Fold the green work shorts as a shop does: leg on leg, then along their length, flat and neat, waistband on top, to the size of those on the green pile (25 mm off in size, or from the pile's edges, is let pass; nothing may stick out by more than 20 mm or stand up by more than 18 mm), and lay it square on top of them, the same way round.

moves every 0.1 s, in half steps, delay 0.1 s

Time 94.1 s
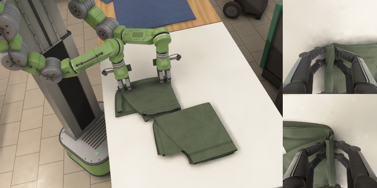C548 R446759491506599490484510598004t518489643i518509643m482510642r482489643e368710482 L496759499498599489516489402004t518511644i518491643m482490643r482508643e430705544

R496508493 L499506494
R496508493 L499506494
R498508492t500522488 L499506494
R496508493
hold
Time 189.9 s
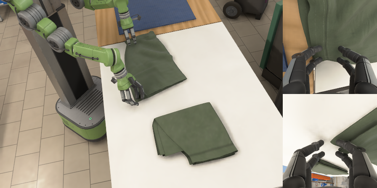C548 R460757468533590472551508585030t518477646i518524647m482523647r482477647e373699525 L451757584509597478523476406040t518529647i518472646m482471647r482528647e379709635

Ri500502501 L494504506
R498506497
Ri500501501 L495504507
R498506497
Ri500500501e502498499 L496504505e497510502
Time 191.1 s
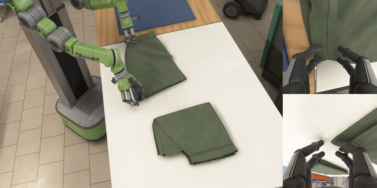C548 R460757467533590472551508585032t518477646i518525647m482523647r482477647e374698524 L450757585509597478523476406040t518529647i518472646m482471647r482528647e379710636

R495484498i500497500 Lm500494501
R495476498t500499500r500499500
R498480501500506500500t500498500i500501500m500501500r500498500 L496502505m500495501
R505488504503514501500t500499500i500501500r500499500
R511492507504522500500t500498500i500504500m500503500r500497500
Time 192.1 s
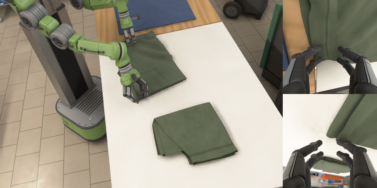C548 R464753469524591467577503564038t518473646i518527647m482527647r482473647e381693525 L450757585508597478523476406041t518529647i518472647m482471647r482528647e378710636

R518492511506536499500t500495500i500505500m500505500r500495500
R517494509506534499500t500499500i500501500m500500499r500499500
R514494508503530498500t500496500i500505500m500504500r500496500
R513494507503526498500r500497500
R507496505502518499500 Lm500497501
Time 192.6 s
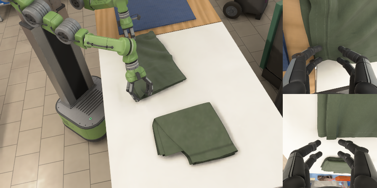C548 R469752471515593465592500540048t518468647i518532647m482531647r482469647e389686524 L450757585508597478523476406041t518529647i518472647m482471647r482528647e378710636

hold
hold
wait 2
Lm500497501
R497498502
R496498500
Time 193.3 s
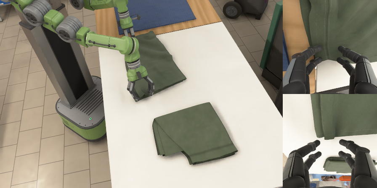C548 R469751471514593465593500537050t518467647i518533647m482532647r482467647e390685524 L450757585508597478523476406041t518529647i518472647m482471647r482528647e378710636

hold
hold
R499498503i500499500m500499500r500501500
R505500509t500502500i500496499m500496499r500504499 Lm500498501
R510504513t500508498i500487497m500487497r500513497
R514506517t500504500i500496500m500497500r500503500
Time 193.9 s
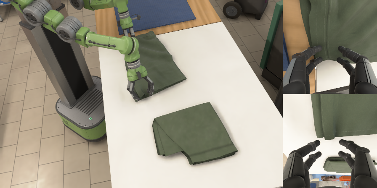C548 R470751472514593465593500537047t518468646i518531646m482530646r482470646e391684525 L450757585508597478523476406041t518529647i518472647m482472647r482528647e378710636

R513508518t500508499i500489498m500488498r500511498
R514506517t500500501i500501501m500502501r500499501
R511506515i500503501m500503501r500497501
R506506510
R498508505t500497501i500505501m500505501r500495501
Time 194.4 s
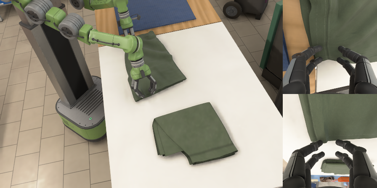C548 R473754475514593465593500537036t518473646i518525646m482525646r482475646e394681526 L450757585508597478523476406040t518529647i518472647m482472647r482528647e378710636

R496508500t500498500m500503500
R495508498t500497500i500503500m500503500r500497500
R495508498
R493508499t500498500i500502500m500502500r500498500 Lm500498500
R495506498t500498500i500502500m500503500r500498500
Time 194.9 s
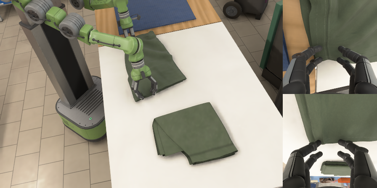C548 R473756476514593465593500537044t518470647i518530647m482530647r482470647e394682526 L450757585508597478523476406040t518529647i518472647m482472647r482528647e378710636

R495506498t500498500i500503500m500503500r500497500
R495504498t500497500i500503500m500503500r500497500 Li500497500
R493502499i500503500
Rt500496500i500504500m500503500r500497500
R493500499i500504500
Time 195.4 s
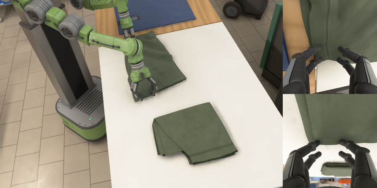C548 R472757475514593465593500537051t518467647i518533646m482533647r482467647e393682525 L450757585508597478523476406040t518529647i518472646m482472646r482528647e378710636

Rt500496500i500505500m500503500r500497500
R493500499i500505500m500503500r500497500 Li500497501
Rt500496500i500506500m500503500r500497500 L498502501
R495500498t500498500
R496500500t500499500
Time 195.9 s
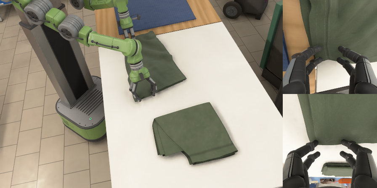C548 R471757475514593465593500537061t518462646i518538646m482537647r482463647e392684526 L450757585508597478523476406041t518529647i518472646m482472646r482528647e378710636

Lm500498501
Ri500502501
hold
Ri500501501
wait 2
R499500498i500501500 Li500497501m500498501
R498500497
R499500494
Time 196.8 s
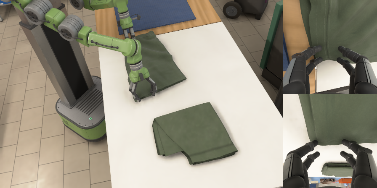C548 R471757475514593465593500537062t518461646i518539647m482538647r482462647e392683525 L450757585508597478523476406041t518529647i518472647m482472647r482528647e378710636

R499500494i500500501
R501500493
R501502493
R498502492i500499500
R498502492i500499500
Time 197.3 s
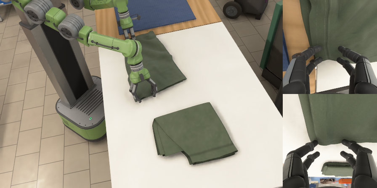C548 R472757473514593465593500537062t518461646i518539647m482538647r482462647e393681524 L450757585508597478523476406040t518529647i518472647m482472647r482528647e378710636

R499502494
R497502495i500498500
hold
R496500498
R497500499i500498500 Li500496501
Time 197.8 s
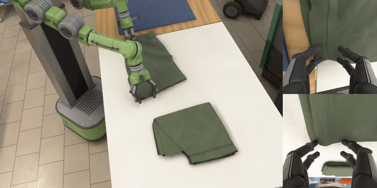C548 R472758472514593465593499537062t518461646i518539647m482538647r482462647e394680523 L450757585508597478523476406040t518529647i518472647m482472647r482528647e378710636

hold
R498498501
R496486505i500498500
R496476509t500497500i500501500m500504500r500496500
R503478521497498499500i500502500
R512488533497496499500t500498500i500503500m500503500r500497500
R514496538495496498500t500496500i500506500m500505500r500495500
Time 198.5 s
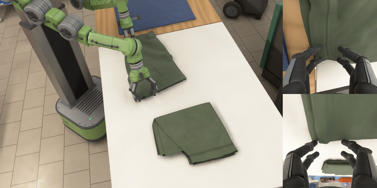C548 R472754474515592465592500538064t518459646i518539647m482541647r482459647e393683526 L450757585508597478523477406041t518529647i518472647m482472647r482528647e378710636

R515498540495496498500t500498500i500504500m500503500r500497500 L499502503i500497500
R515500540496494498500t500494500i500507500m500506500r500494500 L498492501
R515498535496494498500m500505500r500495500 L498482501
R508504523 L498474501
R501506511 L498474501i500501500m500499500
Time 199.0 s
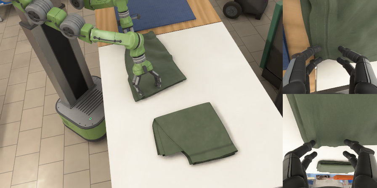C548 R477754483518591462591500542078t518453647i518547647m482547647r482453647e393685531 L450755585508597478524476406043t518529647i518470647m482471647r482528647e379709636

R498508501e502494499 L504480500m500501499e514506492
R497512499 L512486500501500502500m500501499e521508488
R497512499 L519488501502498503500e528504484
R497508499 L522488502t500501500m500499500r500501500e530498483
R495504496499500498500 L525488500502498503500e533498481
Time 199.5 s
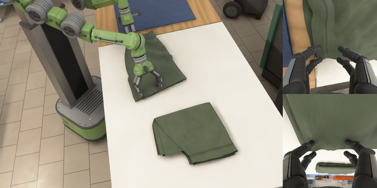C548 R477757484518591462591500542079t518452646i518548647m482548647r482452647e394684531 L453751585507597478525477406042t518529647i518471647m482471646r482528647e383710633

R494502490497502499500 L526488501504498502500i500499500r500502500e536496482
R493500483495502498500 L530486499505496504500r500501500e539496480
R495500480495502498500 L531486501t500501500m500499500r500501500
R494502478496502498500 L532484500503498505500r500501500
R493500476495502498500t500499500 L532484500505498504500t500501500i500499500m500498500
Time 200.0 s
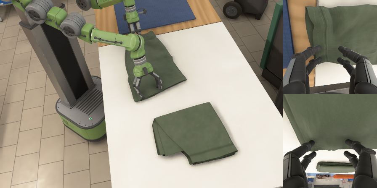C548 R477757481518589459591500541081t518452646i518549646m482548647r482452647e394684530 L461748585504598481527481406044t518530647i518470647m482470647r482530647e392708628

R491500475495502498500 L534484499505496504500t500501500r500501500
R492500474494504497500i500498500 L532484500505496504500t500501500i500498500r500502500
R491500473494504497500 L531484501t500501500
R492500474494502497500 L531484501504498502500t500501500m500499500
R492500474495502498500t501500500 L531486501505496504500t500501500
